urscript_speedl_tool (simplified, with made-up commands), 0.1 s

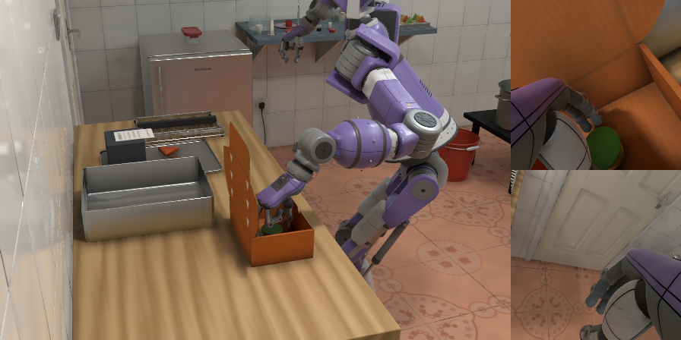R 138 600 2285, 0 100 0, -96 0 28, 22, tips 15 28 124, 24 65 125, 6 65 125, -10 40 66. L 37 719 1208, 0 100 0, 91 0 43, 60, tips 15 -9 124, 24 -84 126, 6 -84 126, -10 -41 65. Base. Camera 752, 0 43 90, 100 0 0

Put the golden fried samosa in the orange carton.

right: speedl(in_tool([0.000, 0.000, 0.000, 0.00, 0.00, 0.00]), a=5)
right: rq_move(197)
right: set_thumb([0.000, 0.000, 0.000])
right: set_index([0.000, 0.000, 0.000])
right: set_middle([0.000, 0.000, 0.000])
right: set_ring([0.000, 0.000, 0.000])
left: speedl(in_tool([0.021, 0.005, -0.201, 0.00, 0.00, 0.00]), a=5)
left: rq_move(81)
left: set_thumb([-0.002, 0.052, 0.000])
left: set_index([0.000, -0.047, 0.000])
left: set_middle([0.000, -0.048, 0.000])
left: set_ring([0.000, 0.000, 0.000])
set_base([0.000, 0.000, 0.00])
